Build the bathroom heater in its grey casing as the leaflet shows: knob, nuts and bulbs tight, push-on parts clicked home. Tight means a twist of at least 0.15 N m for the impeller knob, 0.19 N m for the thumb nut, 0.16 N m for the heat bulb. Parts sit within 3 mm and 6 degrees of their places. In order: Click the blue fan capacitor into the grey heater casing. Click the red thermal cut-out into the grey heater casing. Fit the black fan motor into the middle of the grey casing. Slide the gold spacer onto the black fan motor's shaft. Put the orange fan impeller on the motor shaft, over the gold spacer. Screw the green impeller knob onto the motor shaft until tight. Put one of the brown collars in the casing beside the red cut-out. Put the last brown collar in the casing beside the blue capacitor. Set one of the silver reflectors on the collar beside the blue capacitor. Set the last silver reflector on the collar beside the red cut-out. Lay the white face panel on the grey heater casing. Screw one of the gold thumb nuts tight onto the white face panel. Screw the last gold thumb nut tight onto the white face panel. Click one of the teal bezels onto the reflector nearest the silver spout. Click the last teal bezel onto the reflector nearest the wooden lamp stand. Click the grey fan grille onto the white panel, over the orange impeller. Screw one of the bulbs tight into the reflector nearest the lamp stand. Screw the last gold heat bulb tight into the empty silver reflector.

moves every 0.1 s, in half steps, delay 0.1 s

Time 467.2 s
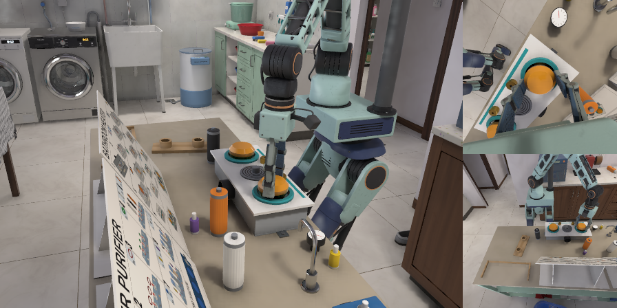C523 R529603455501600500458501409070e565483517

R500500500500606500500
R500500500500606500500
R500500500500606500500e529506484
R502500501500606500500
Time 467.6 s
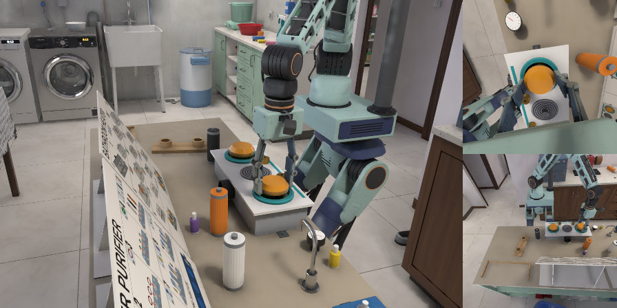C523 R529603455501600501405501467070e570484514

R502500501500606500500
R502498501500606500500e530510483
R502498501500606500500
R502498501500606500500
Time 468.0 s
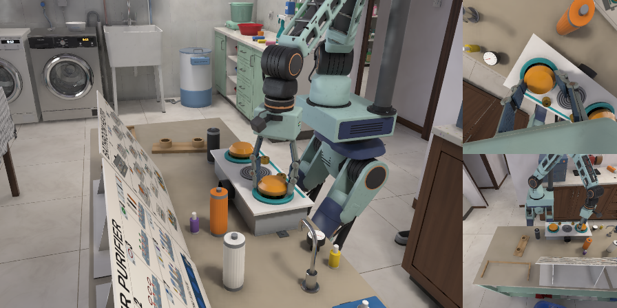C523 R529603455501600501411500546070e576486510

R502498501500606500500e529514484
R502498501500606500500
R502498501500606500500
R502498501500604500500e530518483
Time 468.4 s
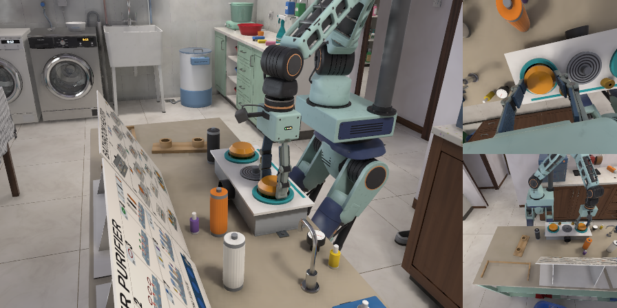C523 R529604455501600501473500596070e583489507

R502498501500604500500
R503496500500606500500
R503496500500608500500e532522481
R503496500500606500500
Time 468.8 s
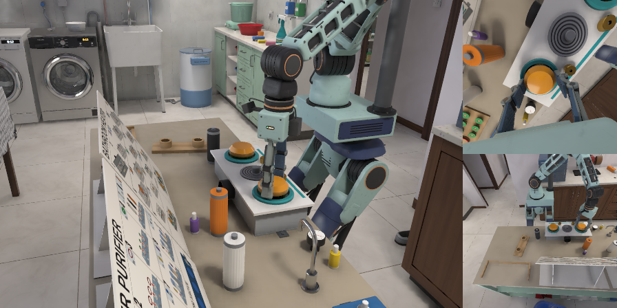C523 R529604455501600500551499586070e589493503

R503496500500606500500
R502496501500606500500e529528484
R503496500500606500500
R503496500500582500500
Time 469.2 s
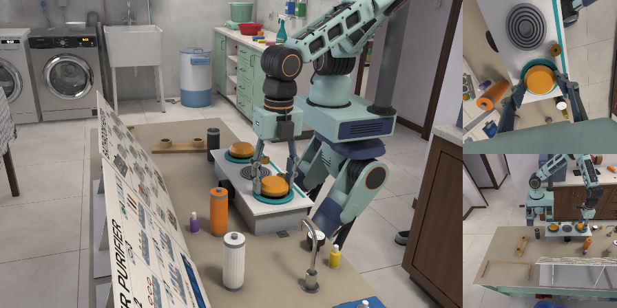C523 R529604455501600500598499521070e595498499

R503496500500538500500
hold
hold
R503494500500502500510
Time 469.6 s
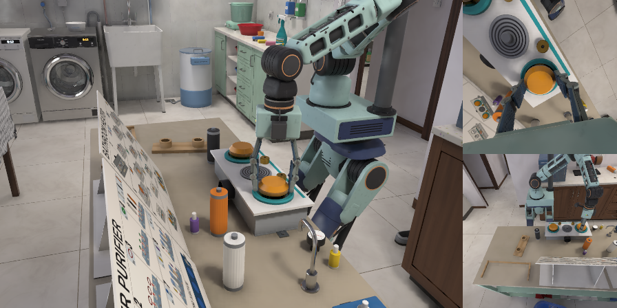C523 R529604455501600500600499495070e597501498

hold
hold
hold
hold
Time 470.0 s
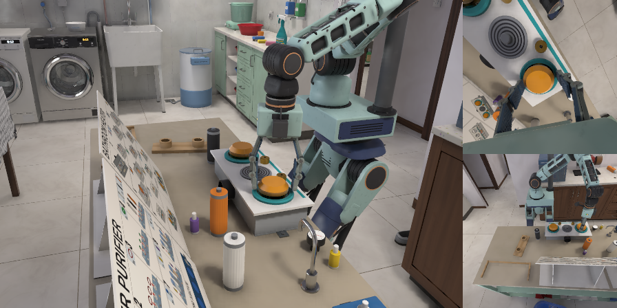C523 R529603455501600500600499494080e598501498

R499502502
hold
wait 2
R500484500
R500466500
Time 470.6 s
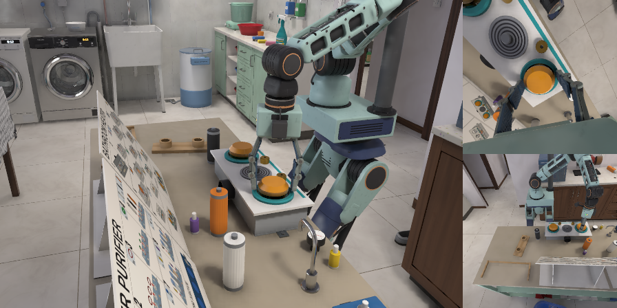C523 R529603455501600500600499494080e598501498

R502438501
R506416502501500498540e509470524
R514404505500500500540e516466529
R522412507502500501540
